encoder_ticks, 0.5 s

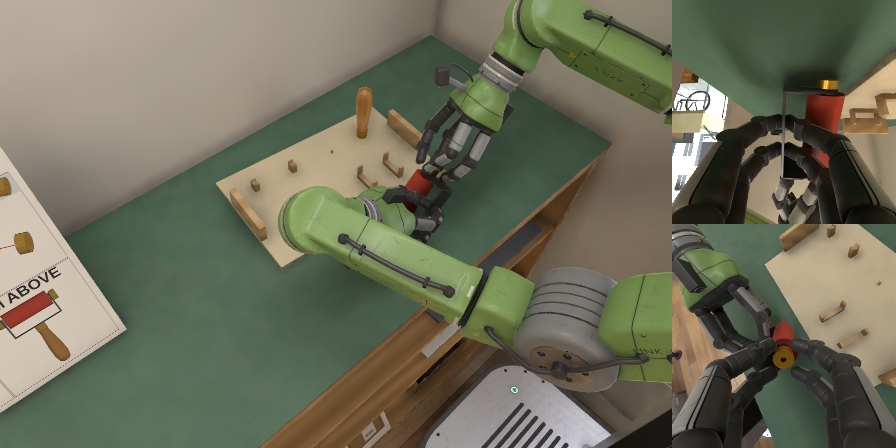R joints -17 -42 90 52 64 -102 87, 430 45 113, 8 58 -81, 81 -51 -29, 15, tips 18 -15 146, 18 16 147, -18 15 147, -18 -16 146. L joints 18 -25 56 61 110 -144 -136, 394 102 63, -9 -81 -57, 99 -12 1, 0, tips 18 5 146, 18 -7 145, -18 -7 146, -18 5 146. Torso joints 802. Base. Camera 118 552 712, 44 -41 -80, -67 -74 1
1860,1569,3076,2640,2778,884,3035,15,18,-15,146,18,16,147,-18,15,147,-18,-16,146,2252,1761,2690,2744,3304,406,499,0,18,5,146,18,-7,145,-18,-7,146,-18,5,146,802,0,0,2048

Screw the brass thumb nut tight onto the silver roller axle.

1861,1603,3003,2723,2801,836,2735,15,18,-15,147,18,16,147,-18,16,147,-18,-15,146,2253,1752,2714,2725,3303,408,497,0,18,-18,132,19,26,123,-17,29,121,-17,-27,124,800,0,0,2048
